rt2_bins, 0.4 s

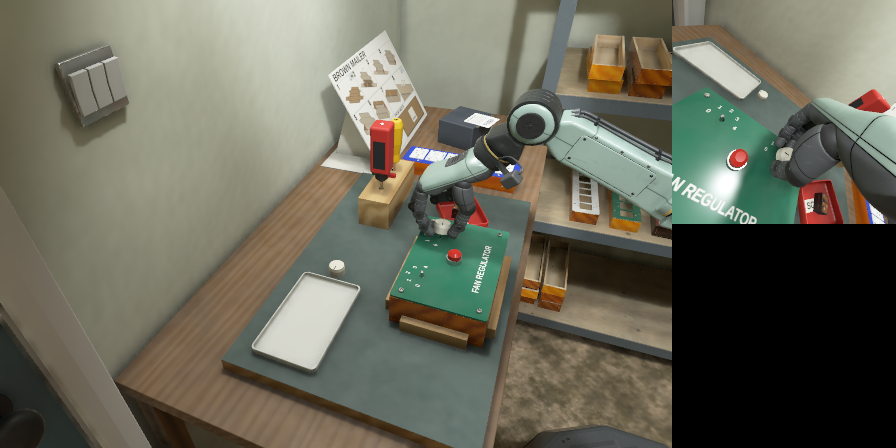R 330 409 113, 0 -1 -100, 51 86 -1, 24, tips 20 33 148, 30 74 149, 8 80 149, -13 51 68. Base. Camera -342 648 649, 80 -5 -60, -10 -99 -6

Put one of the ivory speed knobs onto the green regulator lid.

0 129 129 129 128 128 128 185 128 128 128 129 132 129 128 129 128 128 127 133 128 128 128
